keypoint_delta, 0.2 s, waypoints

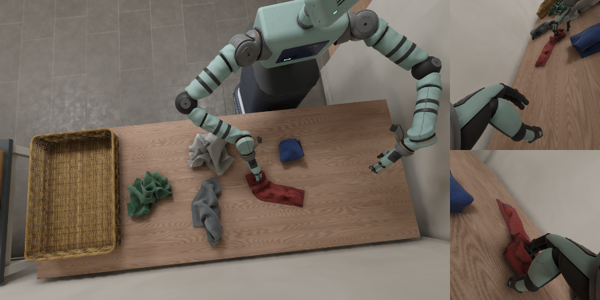R 131 1167 122, 9 97 -22, 37 -23 -90, 44, tips 12 11 104, 18 68 106, 4 68 106. L 627 1036 152, 0 100 0, 61 0 79, 46, tips 13 -10 105, 18 -69 106, 3 -69 106. Base. Camera 1186, -1 98 20, 100 1 0

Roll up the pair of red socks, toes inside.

R500501500504498489498499503t500507499i500496499m500497499 L500500500503500503498500496t500500500i500500500m500500500 B500500500
